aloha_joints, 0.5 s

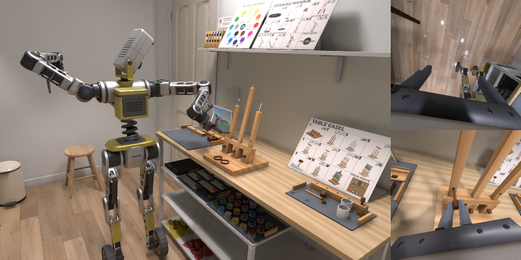R joints 82 129 113 101 -48 -106 22, -385 -412 169, -19 -79 -58, -90 -10 42, 14. L joints -20 126 35 105 125 -90 32, 382 315 329, 0 0 -100, 0 -100 0, 110. Torso joints 465. Base. Camera -1531 487 612, 81 -51 -29, -53 -85 3
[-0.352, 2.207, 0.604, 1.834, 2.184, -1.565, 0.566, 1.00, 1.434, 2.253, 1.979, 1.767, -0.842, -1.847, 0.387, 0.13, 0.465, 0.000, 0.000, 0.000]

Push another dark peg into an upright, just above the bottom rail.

[-0.352, 2.207, 0.604, 1.834, 2.184, -1.565, 0.566, 1.00, 1.441, 2.241, 1.986, 1.759, -0.829, -1.829, 0.394, 0.00, 0.465, 0.000, 0.000, 0.000]
